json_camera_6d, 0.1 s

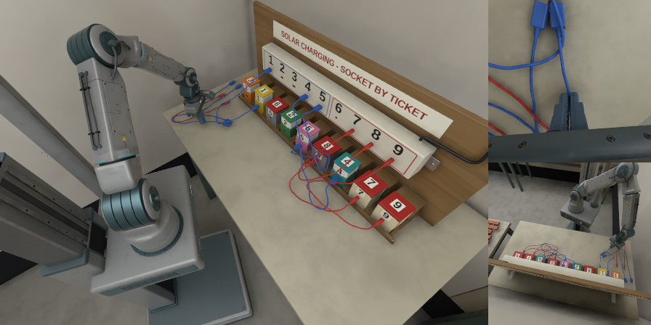R -183 -184 1106, 16 59 79, -21 80 -56, 2. Base. Camera 784, -10 -59 -80
{"arm": {"position": [-0.183, -0.184, 1.106], "rotation": [0.965, 0.079, -0.250, -0.210, 0.802, -0.559], "gripper": 0.002}, "base": [0.000, 0.000, 0.000]}

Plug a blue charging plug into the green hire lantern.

{"arm": {"position": [-0.202, -0.185, 1.108], "rotation": [0.965, 0.081, -0.248, -0.211, 0.802, -0.559], "gripper": 0.000}, "base": [0.000, 0.000, 0.000]}
